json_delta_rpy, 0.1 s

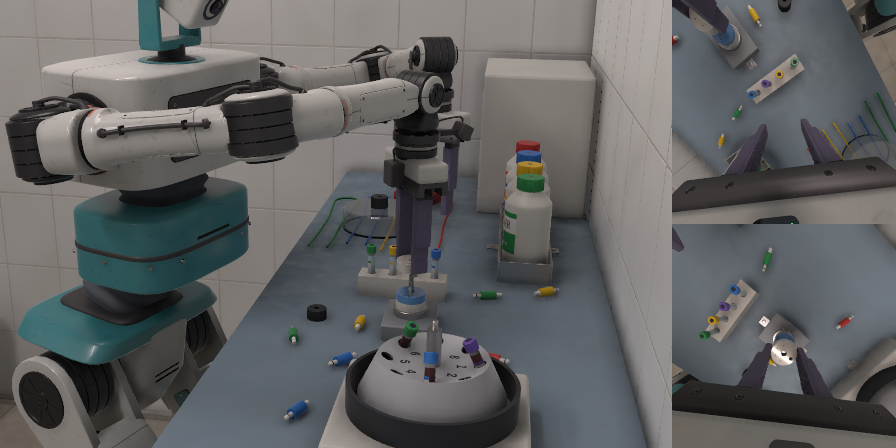R 427 117 116, 0 0 -100, 76 -65 0, 45. L 360 331 143, 0 0 -100, -99 15 0, 62. Base. Camera 960 -1063 589, -47 83 -31, 87 49 1

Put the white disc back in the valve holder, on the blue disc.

{"right": {"position": {"x": 0.1, "y": -0.1, "z": -0.5}, "grip": 0.27}}
